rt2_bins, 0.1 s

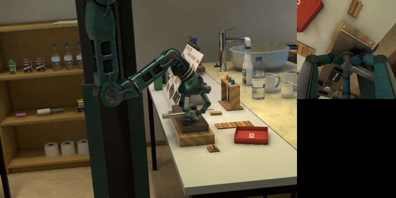R -1 297 910, 0 1 -100, -1 -100 -1, 21, tips 0 -18 135, 17 10 136, -15 9 136. Base. Camera 1400 40 1373, -96 6 -26, 8 99 -7

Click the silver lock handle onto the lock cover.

0 128 128 126 128 128 128 245 128 128 128 128 128 128 128 128 128 128 128 128
